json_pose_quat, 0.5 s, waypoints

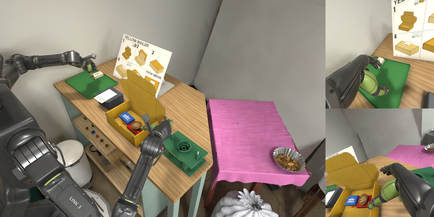R 492 -275 179, 24 82 -51, 96 -28 0, 96, tips 15 -12 123, 21 106 124, 4 106 125, -13 107 122, -28 104 102. L 571 357 126, 23 -6 -97, -63 -77 -10, 67, tips 15 -6 124, 23 -87 125, 6 -88 126, -10 -40 66, -21 -40 59. Base. Camera 20 -778 883, 54 52 -67, 69 -72 0
{"right": {"position": [0.492, -0.275, 0.179], "rotation": [0.297, -0.697, -0.520, -0.395], "gripper": 0.096, "thumb": [0.015, -0.012, 0.123], "index": [0.021, 0.106, 0.124], "middle": [0.004, 0.106, 0.125], "ring": [-0.013, 0.107, 0.122], "little": [-0.028, 0.104, 0.102]}, "left": {"position": [0.571, 0.357, 0.126], "rotation": [0.012, -0.932, 0.341, -0.121], "gripper": 0.067, "thumb": [0.015, -0.006, 0.124], "index": [0.023, -0.087, 0.125], "middle": [0.006, -0.088, 0.126], "ring": [-0.010, -0.040, 0.066], "little": [-0.021, -0.040, 0.059]}, "base": [0.000, 0.000, 0.000]}

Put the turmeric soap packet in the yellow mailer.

{"right": {"position": [0.492, -0.275, 0.180]}, "left": {"position": [0.651, 0.482, 0.102], "rotation": [-0.004, -0.987, 0.040, -0.156]}}
